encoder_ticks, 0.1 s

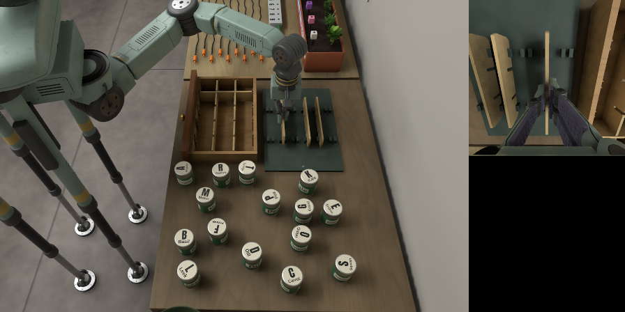R joints -44 99 84 97 80 94 49, 746 -50 59, 0 0 -100, -98 22 0, 4. Torso joints 561. Base. Camera 481 -780 930, 8 57 -82, 98 -19 -3
1550,3176,3006,3150,2961,3121,2602,4,561,0,0,2048

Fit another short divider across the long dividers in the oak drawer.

1544,3207,2976,3143,2927,3147,2574,0,561,0,0,2048
